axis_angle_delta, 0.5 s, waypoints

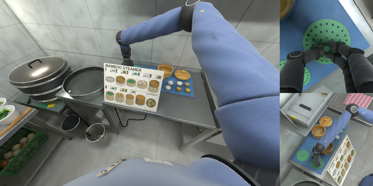R 869 62 34, 0 0 -100, -43 90 0, 1, tips 0 -14 176, 15 12 179, -15 7 177. Base. Camera 137 -7 619, 66 -3 -75, -5 -100 0

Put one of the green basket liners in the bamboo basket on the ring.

position: -0.5 -1.9 5.8; gripper: 0.0; thumb: 0.0 0.7 -0.3; index: 0.0 -0.9 -0.3; middle: 0.0 -0.2 -0.1
base: 0.0 0.0 0.0
